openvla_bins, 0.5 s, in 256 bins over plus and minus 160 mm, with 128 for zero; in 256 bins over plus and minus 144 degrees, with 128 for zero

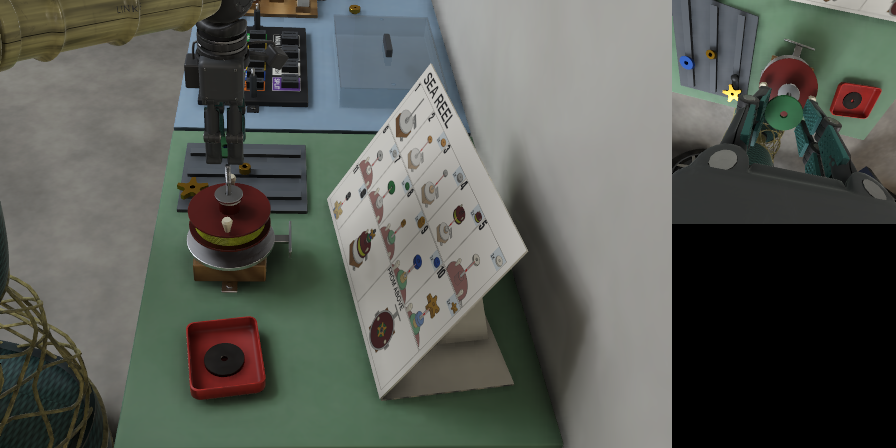R -155 -117 1107, -6 74 67, 4 67 -74, 44. Camera 881, 6 -74 -67

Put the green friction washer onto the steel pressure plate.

130 139 131 128 128 128 83
